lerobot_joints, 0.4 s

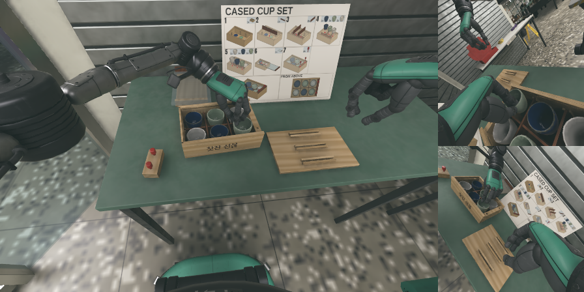R joints 90 109 -69 134 100 -60 2, 381 -329 1003, 0 0 -100, 91 42 0, 13, tips 15 33 124, 24 61 125, 6 61 126, -10 40 66, -21 39 59. L joints 89 5 -90 48 137 -77 -89, 509 -102 879, -15 -23 -96, 50 82 -28, 0, tips 13 -39 124, 23 -51 126, 6 -53 125, -10 -41 59, -21 -38 54. Torso joints 217. Base. Camera 147 -7 1256, 58 -8 -81, -10 -99 2
{"right_j1.pos": 90.4, "right_j2.pos": 108.8, "right_j3.pos": -69.5, "right_j4.pos": 133.9, "right_j5.pos": 100.0, "right_j6.pos": -60.0, "right_j7.pos": 1.6, "right_grip.pos": 13, "right_thumb_x.pos": 15.0, "right_thumb_y.pos": 32.9, "right_thumb_z.pos": 124.2, "right_index_x.pos": 23.6, "right_index_y.pos": 60.5, "right_index_z.pos": 125.1, "right_middle_x.pos": 6.3, "right_middle_y.pos": 60.6, "right_middle_z.pos": 125.7, "right_ring_x.pos": -9.6, "right_ring_y.pos": 40.3, "right_ring_z.pos": 65.8, "right_little_x.pos": -21.4, "right_little_y.pos": 39.3, "right_little_z.pos": 59.2, "left_j1.pos": 89.2, "left_j2.pos": 5.4, "left_j3.pos": -90.2, "left_j4.pos": 47.8, "left_j5.pos": 137.1, "left_j6.pos": -76.8, "left_j7.pos": -89.0, "left_grip.pos": 0, "left_thumb_x.pos": 13.3, "left_thumb_y.pos": -39.2, "left_thumb_z.pos": 124.2, "left_index_x.pos": 22.7, "left_index_y.pos": -50.7, "left_index_z.pos": 125.7, "left_middle_x.pos": 6.3, "left_middle_y.pos": -53.1, "left_middle_z.pos": 125.2, "left_ring_x.pos": -9.9, "left_ring_y.pos": -40.6, "left_ring_z.pos": 58.6, "left_little_x.pos": -20.5, "left_little_y.pos": -38.0, "left_little_z.pos": 53.9, "t1.pos": 216.9, "forward.pos": 0.0, "left.pos": 0.0, "turn_left.pos": 0.0}

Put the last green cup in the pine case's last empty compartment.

{"right_j1.pos": 90.4, "right_j2.pos": 108.9, "right_j3.pos": -69.5, "right_j4.pos": 134.0, "right_j5.pos": 99.9, "right_j6.pos": -60.0, "right_j7.pos": 1.7, "right_grip.pos": 13, "right_thumb_x.pos": 15.2, "right_thumb_y.pos": 33.3, "right_thumb_z.pos": 124.2, "right_index_x.pos": 23.6, "right_index_y.pos": 60.6, "right_index_z.pos": 125.1, "right_middle_x.pos": 6.3, "right_middle_y.pos": 60.6, "right_middle_z.pos": 125.7, "right_ring_x.pos": -9.6, "right_ring_y.pos": 40.2, "right_ring_z.pos": 65.5, "right_little_x.pos": -21.1, "right_little_y.pos": 38.7, "right_little_z.pos": 58.4, "left_j1.pos": 86.9, "left_j2.pos": 4.5, "left_j3.pos": -90.0, "left_j4.pos": 45.7, "left_j5.pos": 136.0, "left_j6.pos": -76.4, "left_j7.pos": -91.1, "left_grip.pos": 0, "left_thumb_x.pos": 17.9, "left_thumb_y.pos": -62.0, "left_thumb_z.pos": 114.5, "left_index_x.pos": 21.5, "left_index_y.pos": -45.0, "left_index_z.pos": 123.5, "left_middle_x.pos": 5.4, "left_middle_y.pos": -44.3, "left_middle_z.pos": 120.8, "left_ring_x.pos": -10.0, "left_ring_y.pos": -41.1, "left_ring_z.pos": 58.3, "left_little_x.pos": -19.9, "left_little_y.pos": -37.9, "left_little_z.pos": 54.1, "t1.pos": 216.9, "forward.pos": 0.0, "left.pos": 0.1, "turn_left.pos": 0.0}
